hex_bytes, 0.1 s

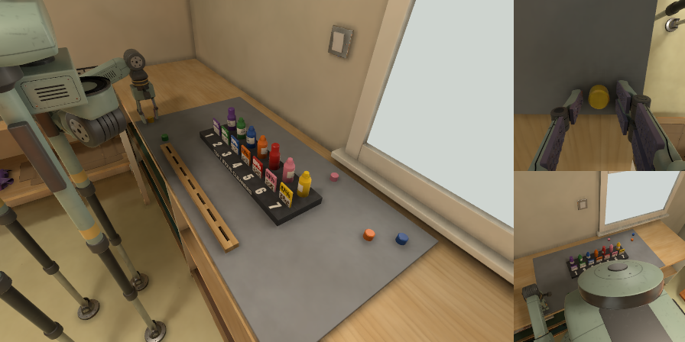R -471 569 1058, 0 100 0, -84 0 -54, 45. Base. Camera 606, 1 64 77, 100 -2 0

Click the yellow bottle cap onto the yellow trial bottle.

7FD802805800800800DA9800800800
